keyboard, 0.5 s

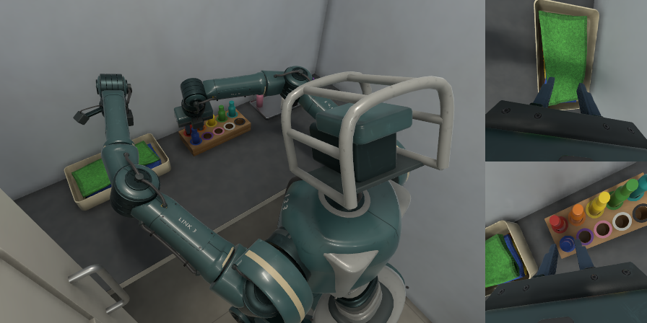R -173 681 762, -15 93 34, 92 1 39, 33. L -382 627 643, -27 96 6, -39 -16 91, 44. Base. Camera 781, -1 75 67, 100 2 0

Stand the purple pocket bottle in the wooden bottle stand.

R> d49 r33 w25 e1 z4
